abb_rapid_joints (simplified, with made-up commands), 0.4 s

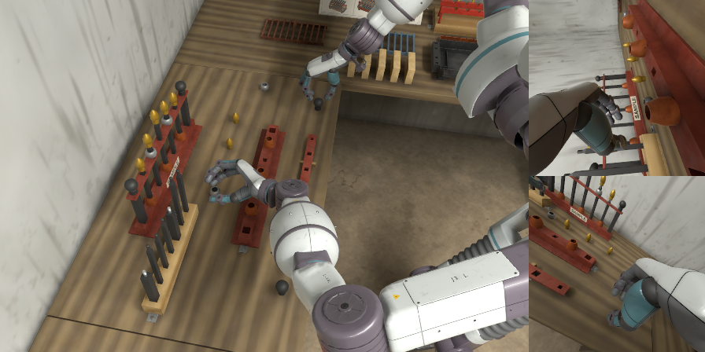R joints 61 119 -81 127 23 -20 88, 369 -635 94, 0 1 -100, 94 -33 0, 34, tips 21 31 153, 33 85 155, 9 85 155. L joints 106 10 -113 97 -16 -47 44, 741 -285 107, 89 -9 -45, 0 98 -20, 34, tips 22 -31 153, 33 -84 155, 9 -85 155. Torso joints 452. Camera 724 554 1172, -9 -63 -77, -99 15 0
T_ROB_R: MoveAbsJ [60.6,119.4,-81.2,127.3,22.6,-20.4,87.6], v10, fine, tool0;
T_ROB_R: g_MoveTo 33.5;
T_ROB_R: Set_thumb [21.4,31.0,153.4];
T_ROB_R: Set_index [33.3,84.9,155.0];
T_ROB_R: Set_middle [9.1,85.0,154.8];
T_ROB_L: MoveAbsJ [106.1,9.7,-112.6,97.4,-15.5,-47.4,44.2], v10, fine, tool0;
T_ROB_L: g_MoveTo 33.6;
T_ROB_L: Set_thumb [21.5,-30.8,153.3];
T_ROB_L: Set_index [33.3,-84.5,154.8];
T_ROB_L: Set_middle [8.7,-85.1,155.0];
Set_torso [451.6];

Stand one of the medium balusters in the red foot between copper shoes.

T_ROB_R: g_MoveTo 33.9;
T_ROB_R: Set_thumb [21.3,30.8,153.4];
T_ROB_R: Set_index [33.3,84.8,155.0];
T_ROB_R: Set_middle [9.0,85.5,154.8];
T_ROB_L: MoveAbsJ [106.2,14.2,-114.5,92.2,-39.8,-31.3,45.8], v150, fine, tool0;
T_ROB_L: g_MoveTo 33.9;
T_ROB_L: Set_thumb [21.5,-30.9,153.3];
T_ROB_L: Set_index [33.3,-84.4,154.8];
T_ROB_L: Set_middle [8.7,-84.9,154.9];
